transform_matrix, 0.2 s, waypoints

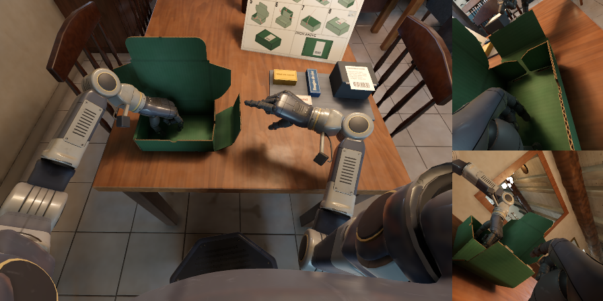R 462 -171 865, 51 53 -68, 30 63 72, 71, tips 15 -12 123, 15 105 124, 6 44 74, -10 40 66, -21 39 59. L 514 105 778, -7 -2 -100, -18 98 -1, 22, tips 15 -21 124, 15 -73 125, 7 -44 74, -10 -40 66, -21 -39 59. Base. Head -9 60. Camera 95 -11 1339, 49 -8 -87, -16 -99 0
right matrix: -0.809 0.298 0.506 0.462 0.565 0.630 0.533 -0.171 -0.160 0.717 -0.678 0.865; gripper: 0.071; thumb: 0.015 -0.012 0.123; index: 0.015 0.105 0.124; middle: 0.006 0.044 0.074; ring: -0.010 0.040 0.066; little: -0.021 0.039 0.059
left matrix: -0.980 -0.183 -0.074 0.514 -0.181 0.983 -0.025 0.105 0.077 -0.011 -0.997 0.778; gripper: 0.022; thumb: 0.015 -0.021 0.124; index: 0.015 -0.073 0.125; middle: 0.007 -0.044 0.074; ring: -0.010 -0.040 0.066; little: -0.021 -0.039 0.059
base: 0.000 0.000 0.000
head: -0.160 1.052

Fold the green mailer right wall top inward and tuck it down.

right matrix: -0.810 0.299 0.505 0.463 0.565 0.630 0.533 -0.171 -0.159 0.717 -0.679 0.864; gripper: 0.072; thumb: 0.015 -0.013 0.123; ring: -0.010 0.040 0.065; little: -0.022 0.039 0.059
left matrix: -0.980 -0.180 -0.080 0.514 -0.177 0.983 -0.041 0.105 0.086 -0.026 -0.996 0.765; gripper: 0.024; thumb: 0.012 -0.020 0.125; middle: 0.006 -0.044 0.074
